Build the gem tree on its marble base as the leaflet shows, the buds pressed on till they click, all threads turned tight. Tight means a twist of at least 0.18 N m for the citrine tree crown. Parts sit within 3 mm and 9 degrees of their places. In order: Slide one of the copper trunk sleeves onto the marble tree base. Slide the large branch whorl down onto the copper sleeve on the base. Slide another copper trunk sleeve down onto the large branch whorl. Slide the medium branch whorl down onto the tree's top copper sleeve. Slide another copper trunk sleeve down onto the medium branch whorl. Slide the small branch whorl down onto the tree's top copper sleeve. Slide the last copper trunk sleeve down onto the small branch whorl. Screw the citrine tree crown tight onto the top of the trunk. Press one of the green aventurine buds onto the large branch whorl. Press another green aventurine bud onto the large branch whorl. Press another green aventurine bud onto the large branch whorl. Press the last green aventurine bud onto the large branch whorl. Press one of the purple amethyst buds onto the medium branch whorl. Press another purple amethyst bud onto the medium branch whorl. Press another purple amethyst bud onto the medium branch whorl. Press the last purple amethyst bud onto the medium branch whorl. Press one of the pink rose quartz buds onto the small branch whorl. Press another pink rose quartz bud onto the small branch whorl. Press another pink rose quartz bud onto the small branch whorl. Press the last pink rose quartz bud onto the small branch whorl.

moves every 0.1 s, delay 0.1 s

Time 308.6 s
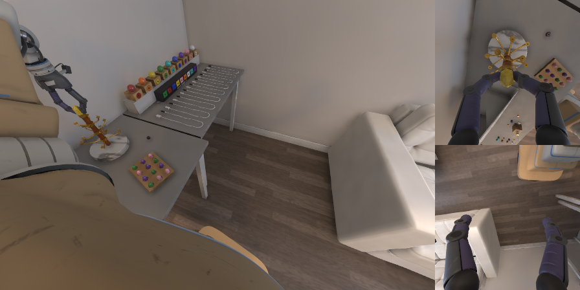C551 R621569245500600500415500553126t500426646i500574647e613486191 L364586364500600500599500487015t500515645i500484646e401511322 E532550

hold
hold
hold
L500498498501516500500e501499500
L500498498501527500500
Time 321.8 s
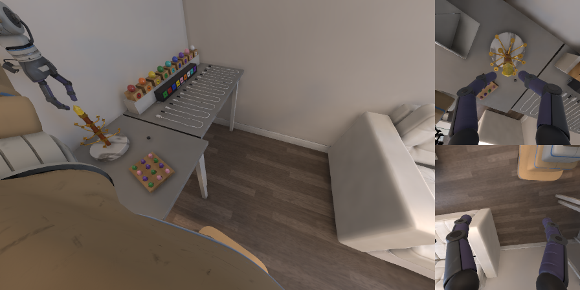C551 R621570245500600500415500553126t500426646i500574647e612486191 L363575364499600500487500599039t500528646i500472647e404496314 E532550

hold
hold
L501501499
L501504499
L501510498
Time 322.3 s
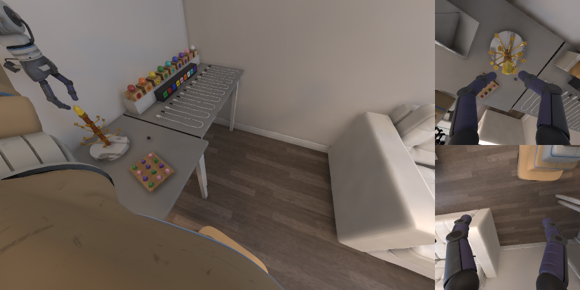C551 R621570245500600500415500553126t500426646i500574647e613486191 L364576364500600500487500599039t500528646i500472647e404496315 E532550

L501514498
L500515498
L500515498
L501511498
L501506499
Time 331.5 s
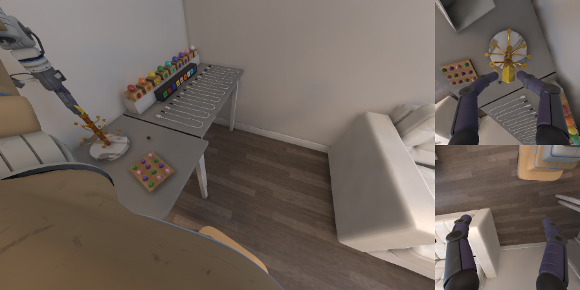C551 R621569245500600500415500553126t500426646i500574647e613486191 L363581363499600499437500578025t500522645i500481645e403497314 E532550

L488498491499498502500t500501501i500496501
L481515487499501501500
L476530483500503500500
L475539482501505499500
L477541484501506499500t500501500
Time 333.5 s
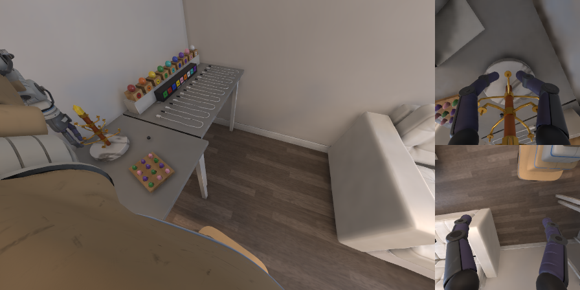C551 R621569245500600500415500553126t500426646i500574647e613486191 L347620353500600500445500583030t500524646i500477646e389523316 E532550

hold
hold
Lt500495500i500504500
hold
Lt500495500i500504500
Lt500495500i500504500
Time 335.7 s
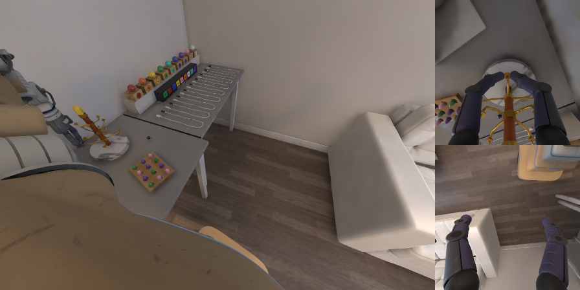C551 R621569245500600500415500553126t500426646i500574647e613486191 L348621352500600500439500579008t500512646i500487646e389522315 E532550

L502498496500496500500
L502498496
hold
hold
hold
L502498497500498499500
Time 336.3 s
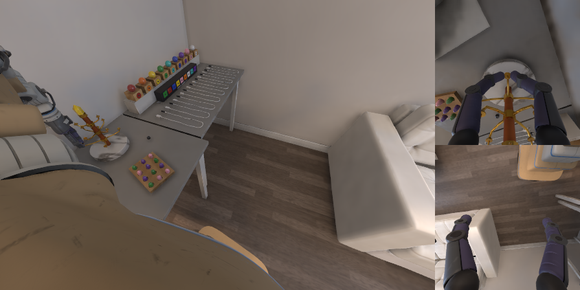C551 R621569245500600500415500553126t500426646i500574647e613487191 L349621352500600500437500577008t500513646i500488646e390521315 E532550

L502498496500497499500
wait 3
Lt500491496i500510496
Lt500497499i500503499
Lt500501500i500499500
Lt500503500i500497500
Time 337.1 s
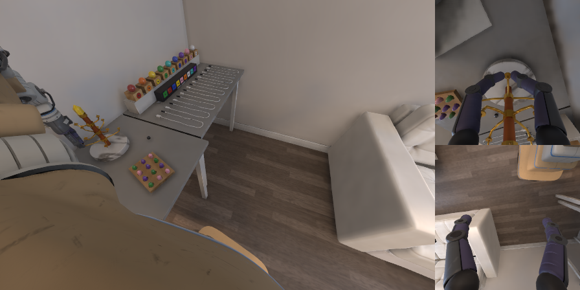C551 R621569245500600500415500553126t500426646i500574647e613487191 L349621351500600500435500576011t500515646i500487646e389521315 E532550

Lt500504500i500495500
Lt500509499i500491500
Lt500509499i500492501
Lt500506500
Lt500501500
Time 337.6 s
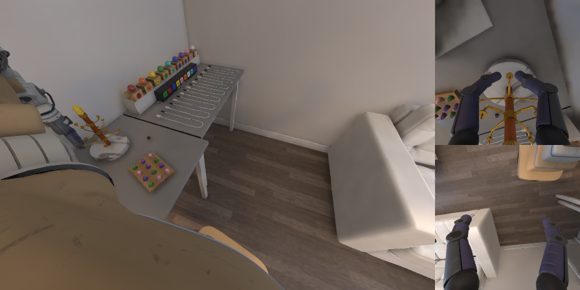C551 R621569245500600500415500553126t500426646i500574647e613486191 L349621351500600500435500576029t500525646i500479646e389521315 E532550

Lt500498500
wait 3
L501494499t500504500i500495500
L500489498
L499479498500500501500t500504500e501486496
L498470497
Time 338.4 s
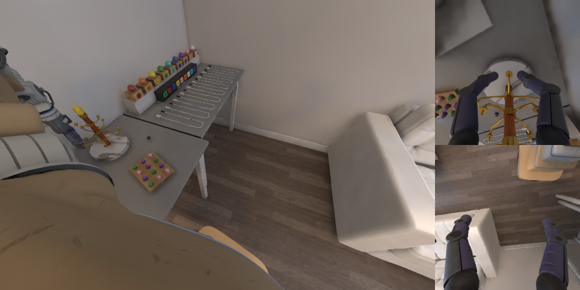C551 R621569245500600500415500553126t500426646i500574647e613486191 L349616351500600500435500576037t500527646i500473647e389517314 E532550

L499460499499501501500
L500452501499502501500
L505449506499503501500
L510450510498504501500
L517453514499504501500
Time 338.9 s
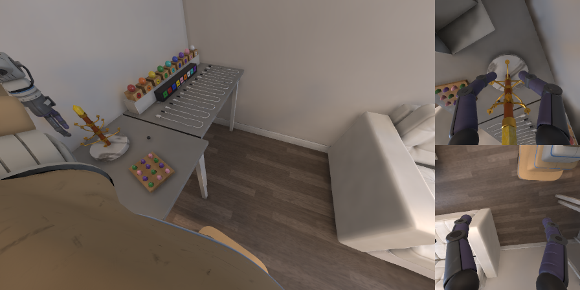C551 R621569245500600500415500553126t500426646i500574647e613486191 L349595353498600499438499578039t500528646i500473647e396503313 E532550

L522459516500502500500
L525467516500499499500
L525474516501497498500
L520483512502496498500
L513489507501496498500
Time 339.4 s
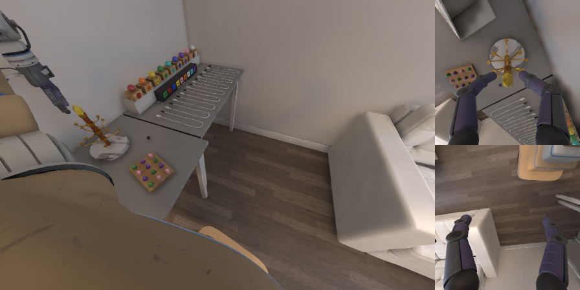C551 R621569245500600500415500553126t500426646i500574647e612486191 L362576363499600500437499578039t500528646i500473647e403495313 E532550

L506495502
L502498500
hold
hold
L500501498
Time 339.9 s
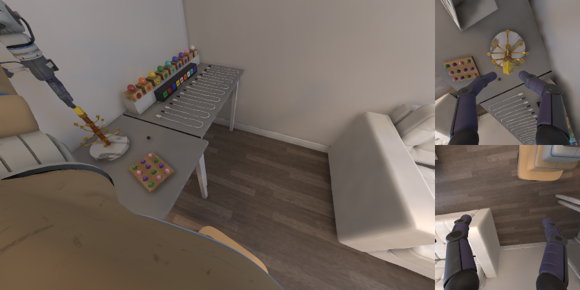C551 R621569245500600500415500553126t500426646i500574647e613486191 L364575364500600500435500576039t500528646i500473647e404495313 E532550

L500504498
L500509498
L500514498
L500516499
L501515499
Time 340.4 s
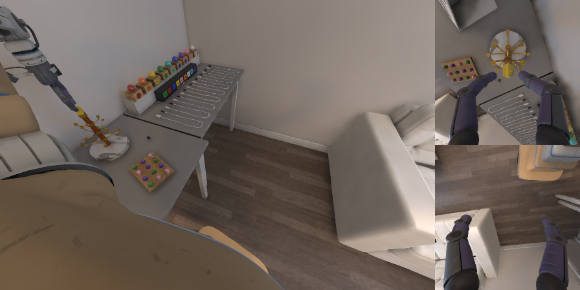C551 R621569245500600500415500553126t500426646i500574647e613486191 L364582364500600500435500576039t500528646i500473647e403497314 E532550

L501511498
L500505498501500500500
L500501498
hold
hold
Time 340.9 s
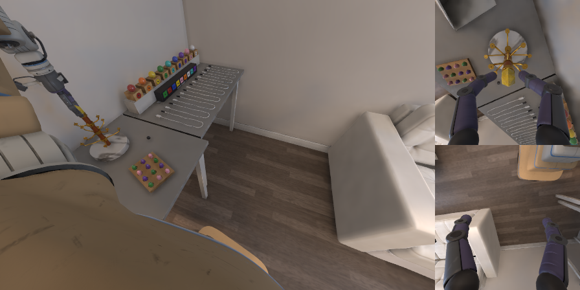C551 R621569245500600500415500553126t500426646i500574647e613486191 L364586364500600500435500576039t500528646i500473647e402499315 E532550

Lt500495500i500505500
hold
Lt500495500i500505500
Lt500495500i500505500
Lt500495500i500505500
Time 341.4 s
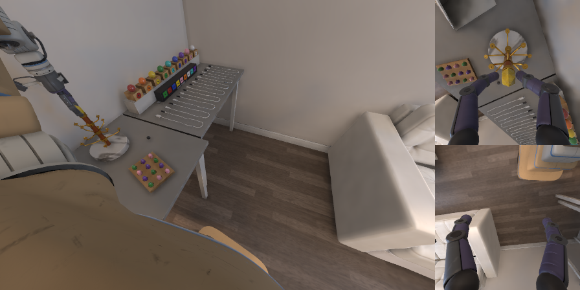C551 R621569245500600500415500553126t500426646i500574647e613486191 L364586364500600500435500576027t500522646i500478647e402499315 E532550

Lt500495500i500505500
Lt500501500i500505500
Lt500501500i500505500
Li500505500
Lt500498499i500502499
L500499499t500486495i500518492
Lt500475489i500533481
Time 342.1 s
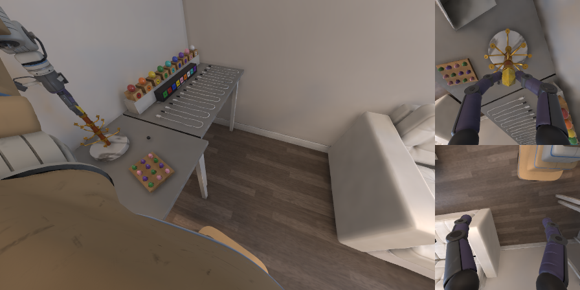C551 R621569245500600500415500553126t500426646i500574647e612486191 L364586364500600500435500576018t500519646i500485646e402499315 E532550

L500498499500503500500t500469484i500542472
L501498499500520500500t500471484
L501498499500539500500t500471484i500542471
L501498499500548500500i500542472
L501498499501548500500
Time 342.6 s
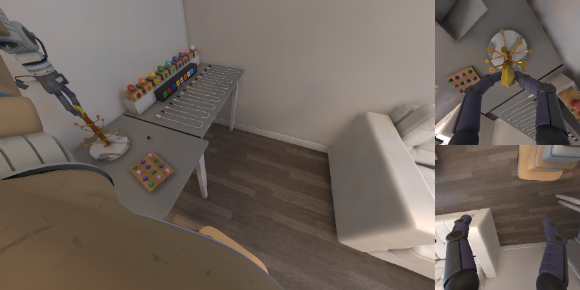C551 R621569245500600500415500553126t500426646i500574647e613486191 L364586364500600500477500597015t500517645i500486646e403500316 E532550

L501498499501549500500
L501498499500545500500
L502498499500530500500
hold
hold
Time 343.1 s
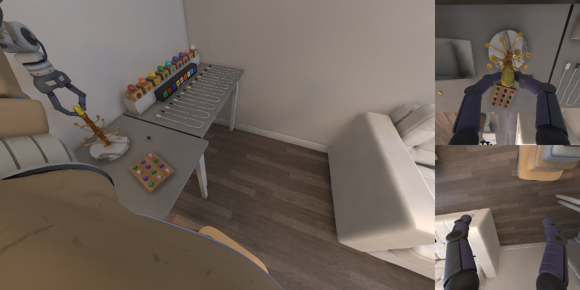C551 R621569245500600500415500553126t500426646i500574647e613486191 L364586364500600500537500593015t500517645i500485646e404501318 E532550

hold
L502498498501513500500
L502498498501523500500
L502498499500517500500
hold
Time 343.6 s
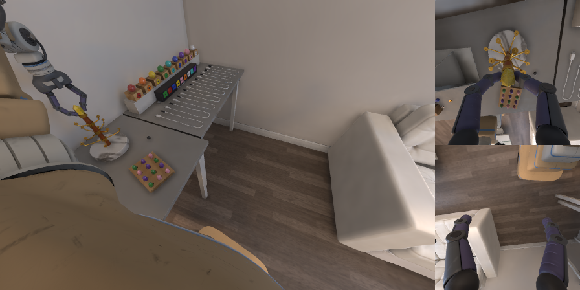C551 R621569245500600500415500553126t500426646i500574647e613486191 L364586364499600500556500583015t500517645i500485646e405502319 E532550

L502498498500502499500
hold
hold
L502498498501512500500
L502498498501522500500
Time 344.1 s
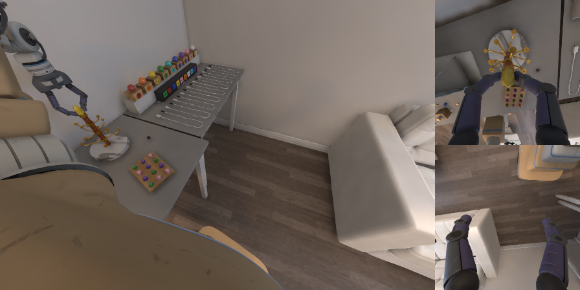C551 R621569245500600500415500553126t500426646i500574647e613486191 L364586364500600500562500578015t500517645i500485646e405502319 E532550

L502498498500517500500e500500500
hold
hold
hold
L502498498500482500500
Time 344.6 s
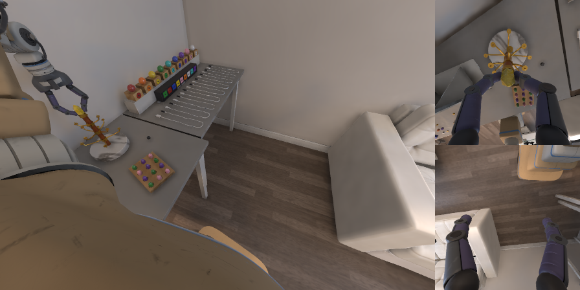C551 R621569245500600500415500553126t500426646i500574647e613486191 L364586364500600500573500568015t500517645i500485646e405502319 E532550

L502498498500463500500
L502497498501456500500
L501497498501454500500
L501498499500455499500
L501498499500456499500
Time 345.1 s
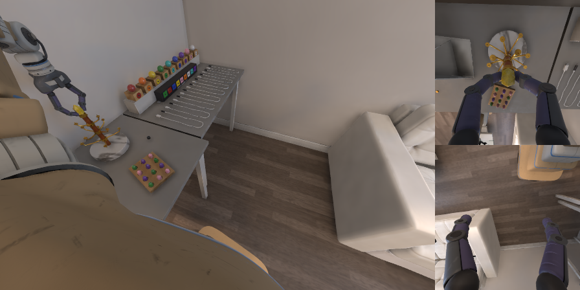C551 R621569245500600500415500553126t500426646i500574647e613486191 L364586364500600500508500600015t500517645i500486646e404500317 E532550

L501497498500471500500
hold
hold
hold
L501498498501484500500
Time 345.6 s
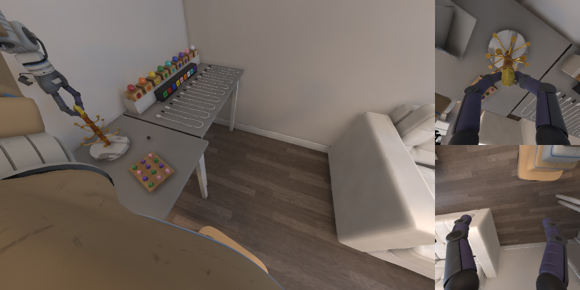C551 R621569245500600500415500553126t500426646i500574647e613486191 L364586364500600500484500599015t500517645i500486646e403499316 E532550

L501498498501469500500
L501497498500465500500
L500497498500467500500
L500498498500479500500
hold
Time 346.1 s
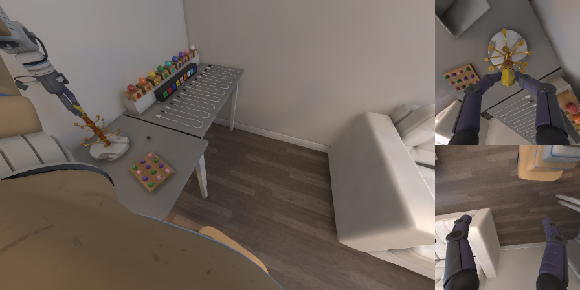C551 R621569245500600500415500553126t500426646i500574647e613486191 L364586364500600500438500578015t500517645i500486646e402499315 E532550

L500498498500498500500
hold
Lt500478490i500534481
Lt500492497i500513495
Lt500501500i500499500
Lt500503500i500497500
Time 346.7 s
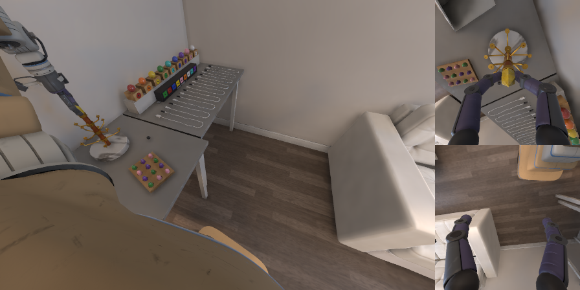C551 R621569245500600500415500553126t500426646i500574647e612486191 L364586364500600500436500577019t500519645i500484646e402499315 E532550

Lt500504500i500495500
L501498499t500510500i500488500
Lt500510500
Lt500504500i500493500
hold
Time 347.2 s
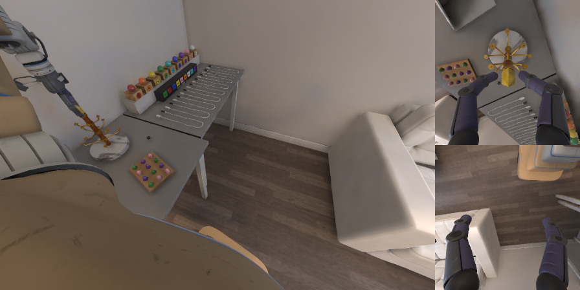C551 R621569245500600500415500553126t500426646i500574647e613486191 L364586364500600500436500577039t500529645i500473646e402499315 E532550

hold
L500494498t500496500i500504500
L500490498
L500484498t500496500
L499481498500501501500t500494499i500510497
L495488495499501502500t500499500i500501500
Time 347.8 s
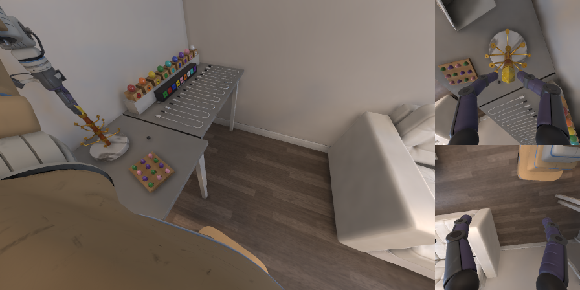C551 R621569245500600500415500553126t500426646i500574647e613486191 L364581364500600500436500577031t500524645i500477646e403496314 E532550

L491499491t500494499i500510498
L485516486499500501500t500502501i500496501
L479530483i500496501
L477539481500500500500
L478541482501500499500
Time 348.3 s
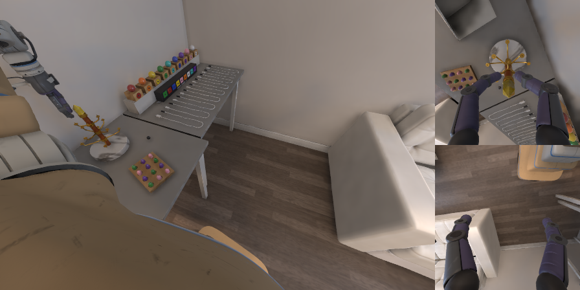C551 R621569245500600500415500553126t500426646i500574647e612486191 L356589358498600498437500578027t500523646i500479646e398502314 E532550

L483539485501501499500
L488535488501501499500
L493525492
L497516495501500500500
L500506498
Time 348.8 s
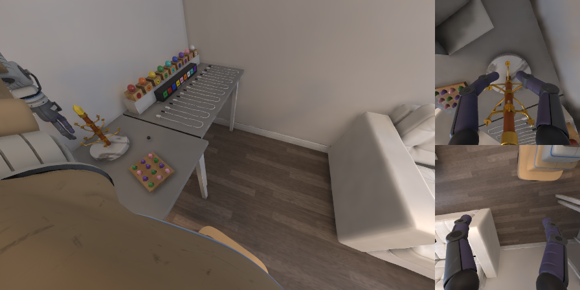C551 R621569245500600500415500553126t500426646i500574647e613486191 L349608352500600499438501578029t500523646i500477646e391513314 E532550

hold
L500498498
hold
L500499499
L500505499
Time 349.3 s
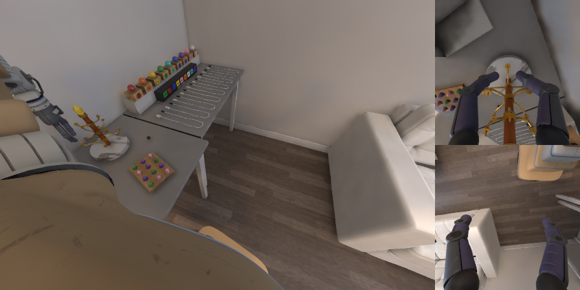C551 R621569245500600500415500553126t500426646i500574647e613486191 L348609352500600500438500578029t500523646i500477646e391514314 E532550

L500512498
L500518498
L501520498
L500517498
L500510499
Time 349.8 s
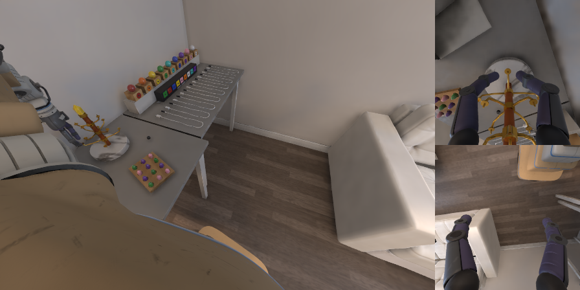C551 R621569245500600500415500553126t500426646i500574647e613486191 L348619352500600500438500578030t500523646i500477646e389520315 E532550

L500505498
hold
hold
hold
Lt500495500i500504500
hold
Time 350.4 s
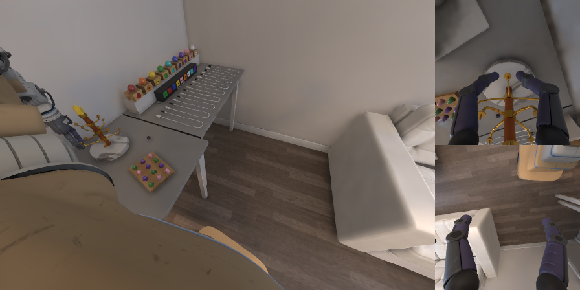C551 R621569245500600500415500553126t500426646i500574647e613486191 L348621352500600500438500578028t500522646i500478646e389522315 E532550

Lt500495500i500505500
Lt500495500i500504500
Lt500495500i500504500
Lt500495500i500504500
Lt500495500i500504500
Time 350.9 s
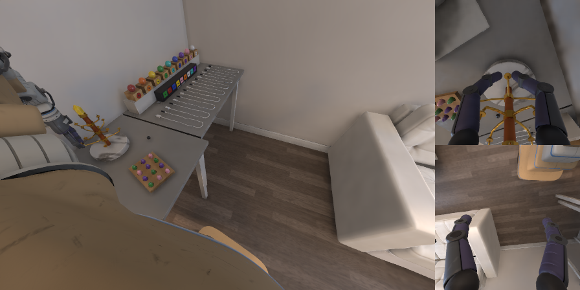C551 R621569245500600500415500553126t500426646i500574647e613486191 L348621352500600500438500578013t500514646i500485646e389522315 E532550

Lt500501500i500505500
Li500505500
Lt500496498i500504498
Lt500489496i500508496
Lt500486495i500513494
Li500514494
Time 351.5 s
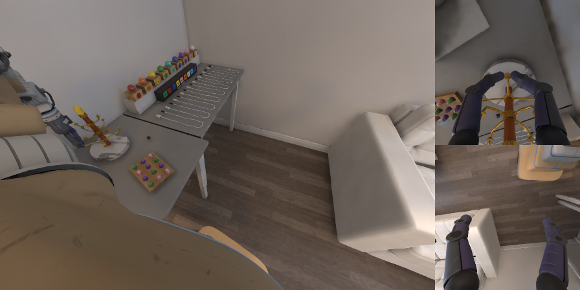C551 R621569245500600500415500553126t500426646i500574647e613486191 L348621352500600500438500578008t500512646i500487646e389522315 E532550

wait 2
L501498499500501500500
L501498500500502500500
L500498500501503500500
L499498501501503500500
L499498501500503500500
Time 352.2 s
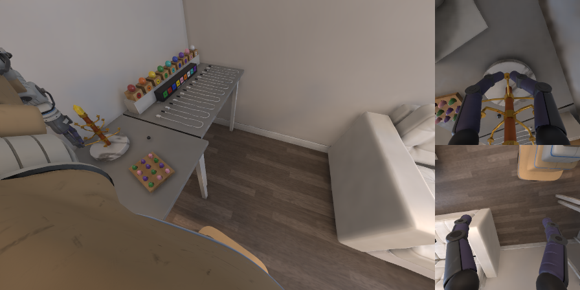C551 R621569245500600500415500553126t500426646i500574647e613486191 L348621352500600500441500580008t500512646i500487646e389522315 E532550

hold
hold
L500498500501502500500
L499498501501503500500
L499498501500502500500
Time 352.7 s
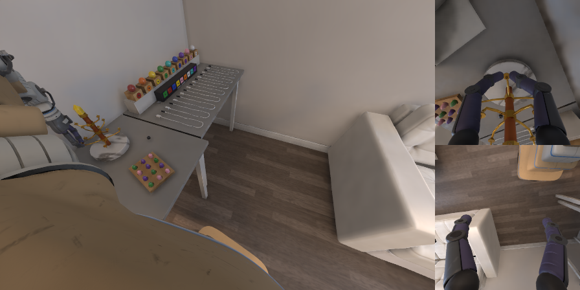C551 R621569245500600500415500553126t500426646i500574647e613486191 L347621353500600500444500583008t500511645i500486646e389523316 E532550

L499498501500502500500
hold
Lt500492496i500517493
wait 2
L500497501501501501500
L500497501501502501500
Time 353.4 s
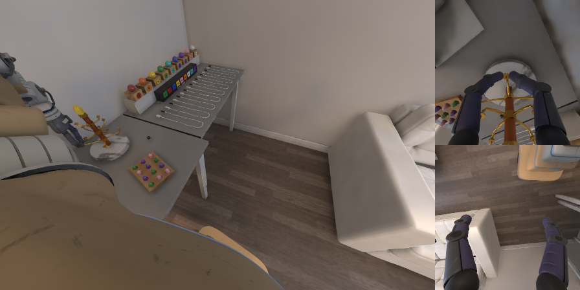C551 R621569245500600500415500553126t500426646i500574647e613486191 L347621353500600500446500584008t500511645i500485646e389524316 E532550

hold
L500498500500501500500
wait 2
Lt500494498i500513495
Lt500498499i500505498
Lt500501500i500499500
Lt500503500i500497500
Lt500505500i500496500
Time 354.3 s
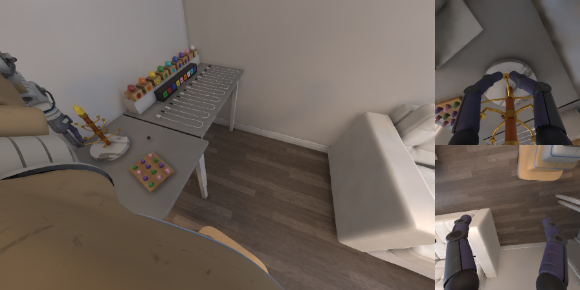C551 R621569245500600500415500553126t500426646i500574647e613486191 L347621354500600500447500585013t500512645i500482647e389524316 E532550

Lt500511500i500493499
L500498499i500493499
Lt500507501
Li500499500
Li500502501
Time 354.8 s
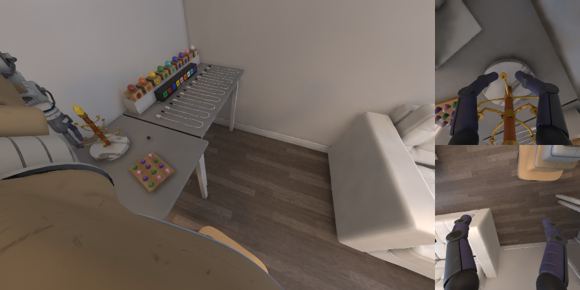C551 R621569245500600500415500553126t500426646i500574647e613486191 L347621354500600500447500585031t500524646i500476647e389524316 E532550

hold
Li500502500
hold
Lt500494500i500506500
Li500505500
Lt500494500i500505500
Lt500494500i500500499
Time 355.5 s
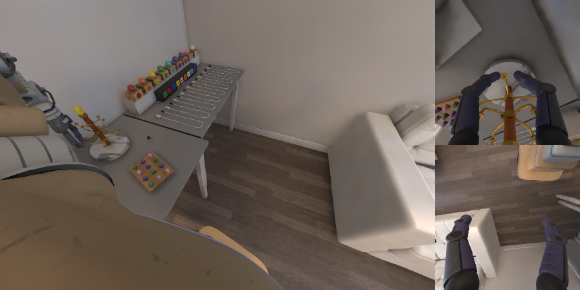C551 R621569245500600500415500553126t500426646i500574647e613486191 L347621354500600500447500585020t500517646i500480647e389524316 E532550

Lt500494500i500499500
Lt500494500
Lt500494500
Lt500494500
Lt500494500
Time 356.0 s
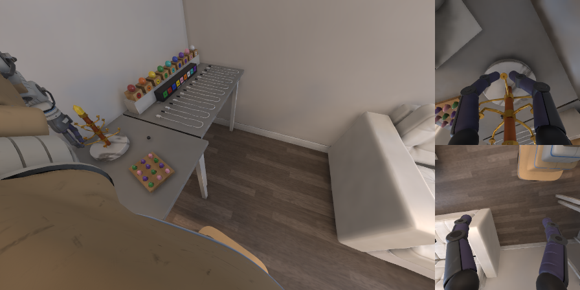C551 R621569245500600500415500553126t500426646i500574647e613486191 L347621354500600500447500585013t500509646i500479647e389524316 E532550

Lt500497499i500506499
Lt500493496i500514495
Lt500488493i500522491
Lt500486492i500523490
L500497499i500523491
L500497500500501500500
L500497500500502500500
